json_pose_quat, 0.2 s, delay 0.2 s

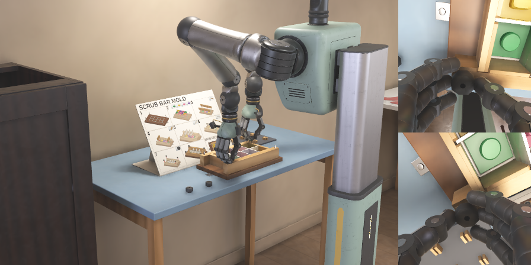R 483 -291 922, 3 -1 -100, 58 81 1, 21, tips 0 -18 144, 23 12 145, 0 21 147, -23 12 145. L 397 6 922, -1 2 -100, -15 -99 -2, 22, tips 0 19 145, 23 -14 146, 0 -21 148, -23 -15 146. Base. Camera -780 1721 1638, 59 -76 -28, -79 -61 -1
{"right": {"position": [0.483, -0.291, 0.922], "rotation": [0.013, 0.305, 0.952, 0.000], "gripper": 0.021, "thumb": [0.000, -0.018, 0.144], "index": [0.023, 0.012, 0.145], "middle": [0.000, 0.021, 0.147], "ring": [-0.023, 0.012, 0.145]}, "left": {"position": [0.397, 0.006, 0.922], "rotation": [0.009, -0.997, 0.073, 0.005], "gripper": 0.022, "thumb": [0.000, 0.019, 0.145], "index": [0.023, -0.014, 0.146], "middle": [0.000, -0.021, 0.148], "ring": [-0.023, -0.015, 0.146]}, "base": [0.000, 0.000, 0.000]}

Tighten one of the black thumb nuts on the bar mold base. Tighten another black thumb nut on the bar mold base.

{"right": {"position": [0.482, -0.289, 0.922], "rotation": [0.010, 0.695, 0.718, -0.005], "gripper": 0.007, "thumb": [0.000, -0.012, 0.143], "middle": [0.000, 0.011, 0.145], "ring": [-0.023, 0.013, 0.145]}, "left": {"position": [0.394, 0.007, 0.922], "rotation": [0.006, -0.866, 0.499, 0.002], "gripper": 0.007, "thumb": [0.000, 0.012, 0.143], "middle": [0.000, -0.011, 0.145], "ring": [-0.023, -0.016, 0.146]}}
